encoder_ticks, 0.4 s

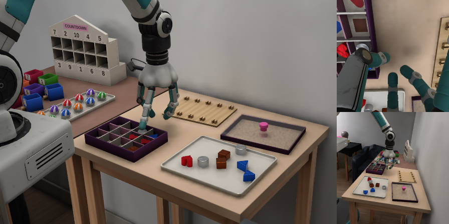R joints 9 33 109 0 38 57, 562 -81 61, 0 0 -100, 40 -92 0, 27, tips 0 -21 147, 113 -36 129, 12 17 147, -13 18 147, -111 -36 131. Torso joints 661. Camera -480 -670 613, 80 43 -42, 46 -89 -4
2154,2420,3284,2053,2486,2694,27,0,-21,147,113,-36,129,12,17,147,-13,18,147,-111,-36,131,661

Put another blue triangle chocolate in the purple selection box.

2229,2395,3312,2052,2484,2647,32,0,-24,147,112,-36,129,14,19,147,-15,20,147,-114,-37,128,661
